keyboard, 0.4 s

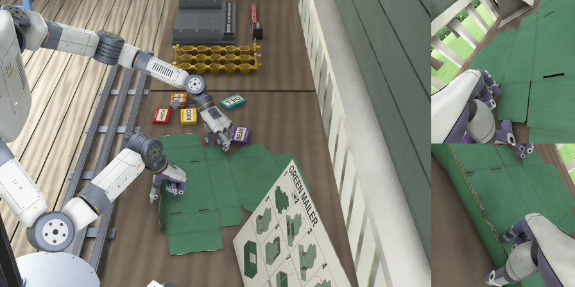R -160 1108 1248, -17 98 -14, 77 22 61, 45, tips 15 2 126, 14 80 129, 6 44 69, -10 41 61, -21 40 55. L -8 1132 1504, 9 98 -18, -62 20 76, 30, tips 14 -16 107, 16 -77 108, 6 -43 74, -10 -41 66, -21 -39 59. Base. Camera 1135, -1 59 81, 100 1 0

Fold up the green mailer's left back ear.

R> z3 L> d1 r17 s1 k13 l2 x2
